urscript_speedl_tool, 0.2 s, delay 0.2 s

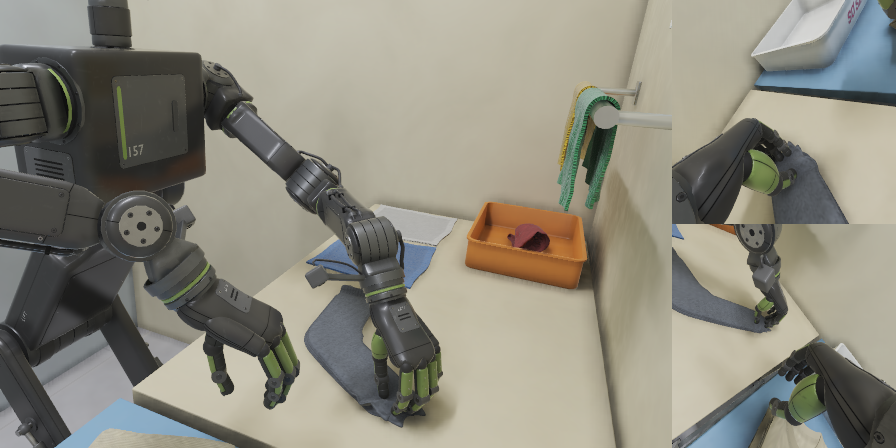R -79 365 457, 1 100 0, 100 -1 5, 34, tips 15 22 124, 21 71 125, 4 71 126, -12 72 121, -27 73 109. L 104 456 556, -2 100 2, -53 -3 85, 19, tips 15 -30 125, 21 -63 126, 4 -63 125, -13 -64 122, -28 -66 109. Base. Camera 1293, 2 34 94, 100 -5 0

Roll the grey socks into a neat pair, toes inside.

speedl(in_tool([0.000, 0.000, 0.000, 0.00, 0.00, 0.00]), a=5) # right
rq_move(164) # right
set_thumb([0.000, 0.000, 0.000]) # right
set_index([0.000, 0.000, 0.000]) # right
set_middle([0.000, 0.000, 0.000]) # right
set_ring([0.000, 0.000, 0.000]) # right
set_little([0.000, 0.000, 0.000]) # right
speedl(in_tool([0.000, 0.013, 0.000, 0.03, -0.03, 0.00]), a=5) # left
rq_move(254) # left
set_thumb([-0.001, -0.021, 0.000]) # left
set_index([0.000, 0.015, 0.000]) # left
set_middle([0.000, 0.019, 0.000]) # left
set_ring([0.000, 0.018, 0.000]) # left
set_little([0.000, 0.023, 0.000]) # left
set_base([0.000, 0.000, 0.00])
